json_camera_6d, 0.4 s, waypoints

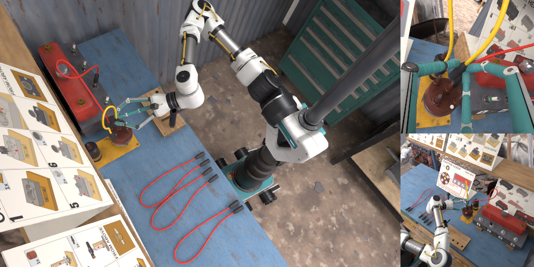R -306 -59 1056, -95 27 14, -20 -91 35, 8, tips 0 -21 199, 2 2 196, -8 2 198. Camera 1218, 13 -38 -91
{"arm": {"position": [-0.306, -0.059, 1.056], "rotation": [-0.227, -0.309, -0.924, -0.201, -0.913, 0.355], "gripper": 0.008, "thumb": [0.000, -0.021, 0.199], "index": [0.002, 0.002, 0.196], "middle": [-0.008, 0.002, 0.198]}}

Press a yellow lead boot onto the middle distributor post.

{"arm": {"position": [-0.305, -0.058, 1.055], "rotation": [-0.227, -0.310, -0.923, -0.202, -0.913, 0.356], "gripper": 0.014, "thumb": [0.000, 0.007, 0.188], "index": [-0.007, -0.017, 0.187], "middle": [0.003, -0.014, 0.191]}}
